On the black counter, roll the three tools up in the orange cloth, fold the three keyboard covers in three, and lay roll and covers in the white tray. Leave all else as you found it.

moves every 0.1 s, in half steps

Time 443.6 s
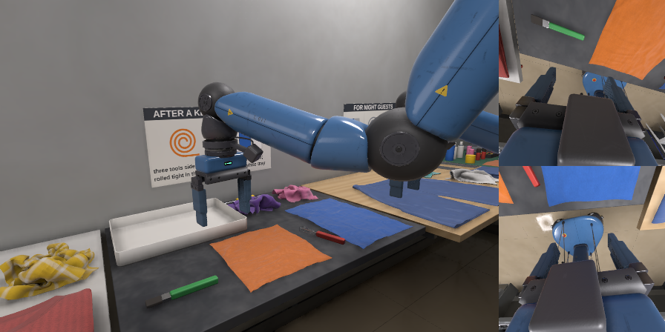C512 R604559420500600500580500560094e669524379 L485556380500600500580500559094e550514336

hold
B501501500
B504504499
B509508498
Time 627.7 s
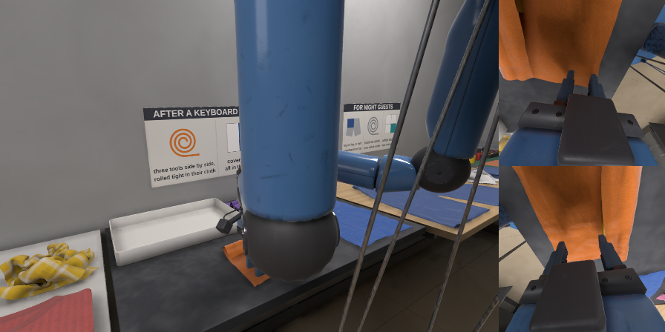C512 R528590421500600500450499586061e593532376 L502596393500600501550501413030e509533314

R548510482 L505498491
R548512482 L505498491
R547512483500500500494 L505498491
R544510484 L505500491
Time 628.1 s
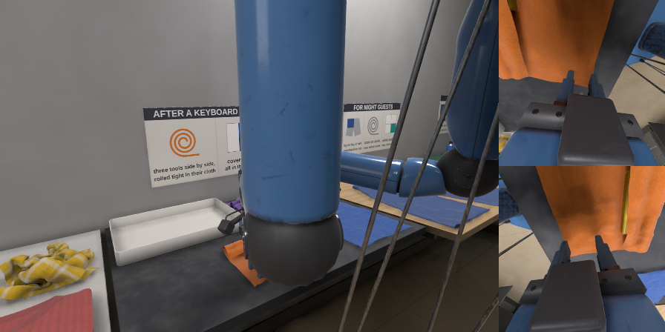C512 R539592417500600500450499586049e602533369 L503596391500600501550500413030e509533312

R539512485498500499494 L504500493
R528512491 L503500495
R516512496500500500494 L502502497
R506512497
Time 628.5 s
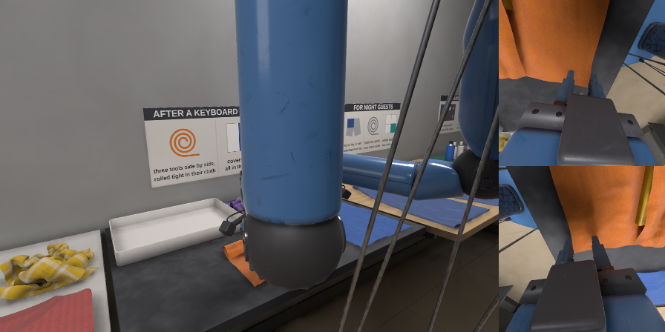C512 R544595415500600500450500586037e606533366 L503596390500600501550501413030e509533310

R501510498501500498494 L500502500
L500502500
hold
hold
R500502500 L500502500
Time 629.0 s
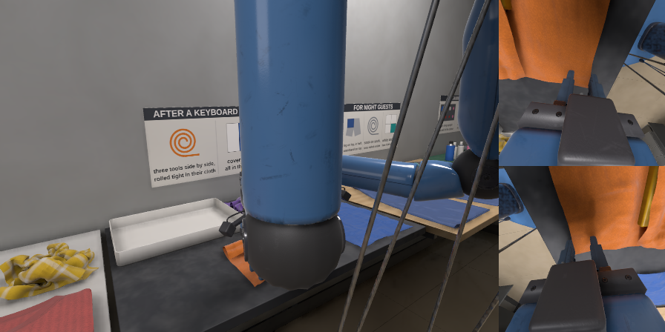C512 R544596415500600500450500586031e606533366 L503596390500600501550500413030e509533310

R500506500 L500506500
R500508500 L500508500
R500510500 L500508500
R500510500 L499510502
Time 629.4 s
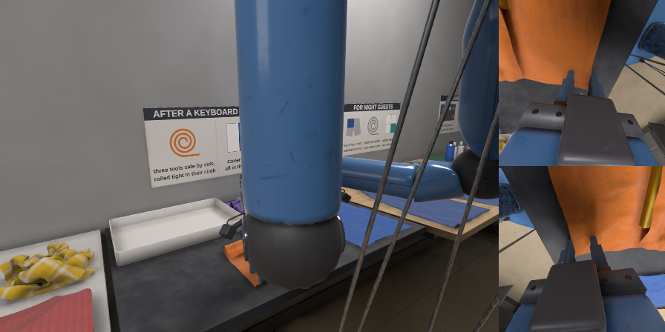C512 R544598415500600500450500586031e606533366 L503598390500600500550500413030e509533311

R500508500 L499510502
R500506500 L500506500
R500504500500500500495 L500502500500500500497
R499502502
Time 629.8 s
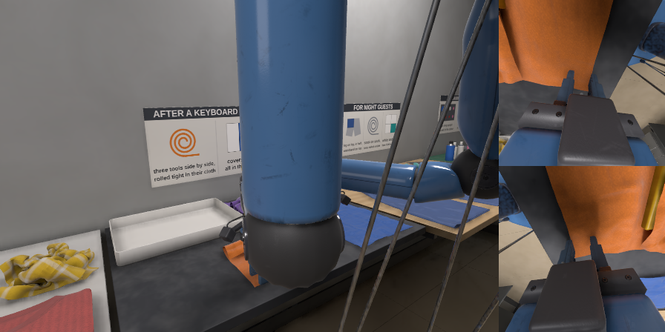C512 R544599415500600500450500586032e606533366 L503599391500600501550500413030e509533311

R499502502500500500494 L499502502500500500494
R499502502 L498502503
R498502503500502500494 L498502503
R498502503500502500494 L498502503500500500495
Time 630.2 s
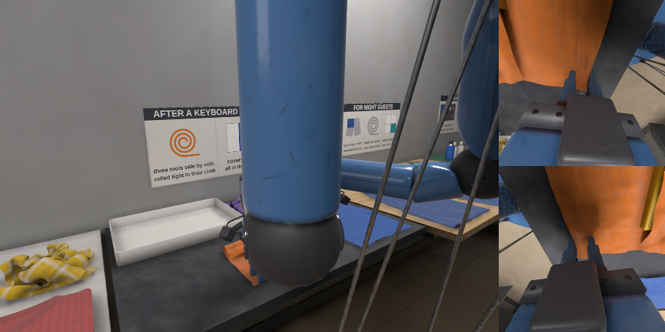C512 R544599416500600500450500587023e606533366 L503599391500600500550500413024e509533312

R501502503500500500494 L498502503
R501502503500500500495 L498502503500500500496
R498502503500500500494 L498502503
R498502503 L498502503500498500496
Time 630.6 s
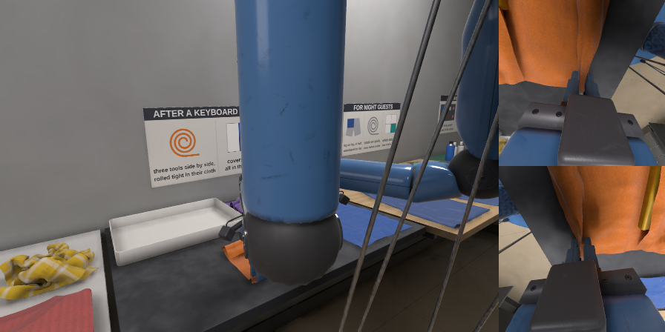C512 R543599416500600500450500587011e605533367 L503599391500600500550500413015e509533312

R498502503500500500497 L498502503
L498502503500500500497
R498502503500500500497 L496502502
L496502502500500500497
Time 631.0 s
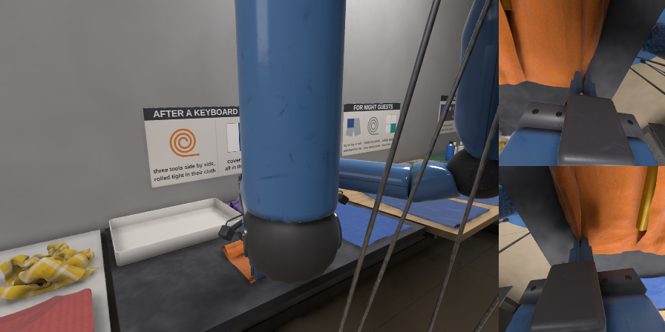C512 R543599417500600500450500587002e605533367 L502599392500600500550500413007e509533313

R500502504500500500497 L498502503
L498502503
R498502503
R499502502500500500504 L499502502500500500497
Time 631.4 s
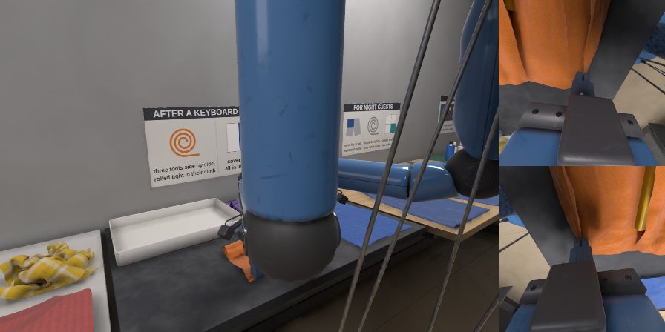C512 R543599417500600500450500587002e604533367 L502599393500600500550500413002e509533313

hold
hold
L497502501500500500504
hold
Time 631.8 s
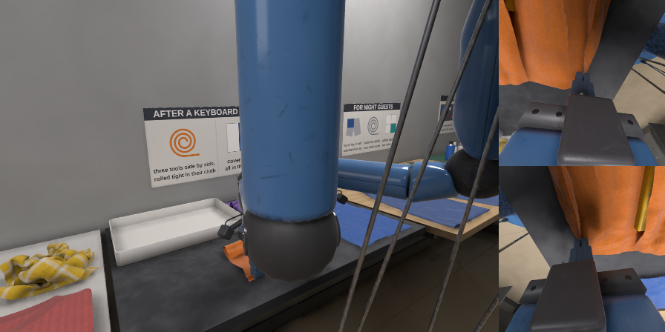C512 R543599418500600500450500587002e604533367 L502599393500600500550500413002e509533314

hold
L500502500
hold
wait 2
R501496503 L499496502
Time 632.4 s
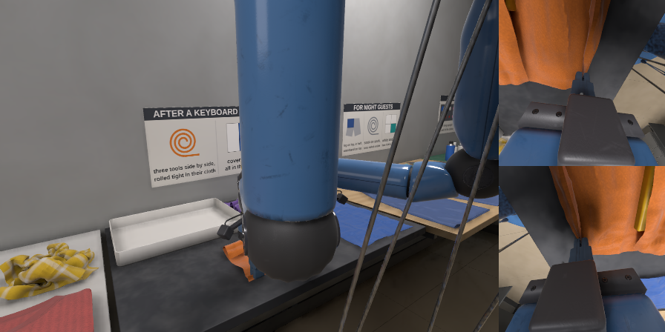C512 R543599418500600500450500587002e604533367 L502599393500600500550500413002e509533314

R500490504 L498490503
R498480503 L497480505
R497470505 L496472507
R496466507 L495466509
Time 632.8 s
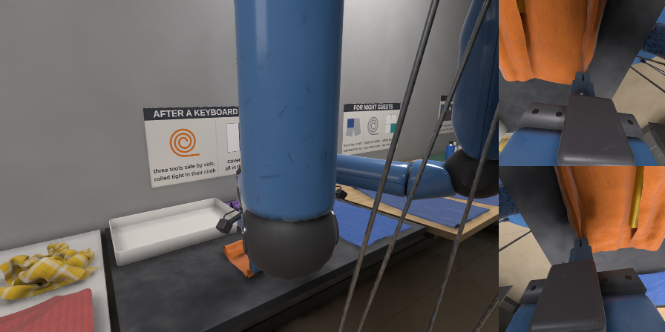C512 R542595419500600500450500587002e604533368 L501595394500600500550500413002e508533314

R495466509 L494464510
R494466510 L492466514
R492468514 L491468516
R490470517 L490470517
